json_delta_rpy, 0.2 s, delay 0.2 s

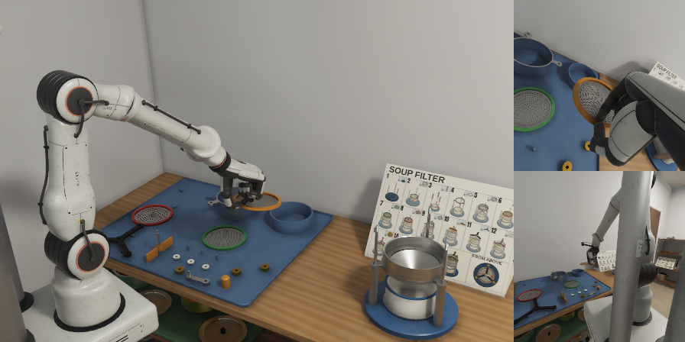R 594 17 203, 2 0 -100, 100 -9 2, 0, tips 23 52 154, 26 76 156, 9 64 89, -15 61 80, -31 59 72. Base. Camera -419 -1119 1036, 62 66 -42, 71 -70 -4

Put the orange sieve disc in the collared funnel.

{"arm": {"position": {"x": 7.2, "y": -41.7, "z": 20.9}, "rotation": {"roll": 0.2, "pitch": 0.6, "yaw": -0.2}}}
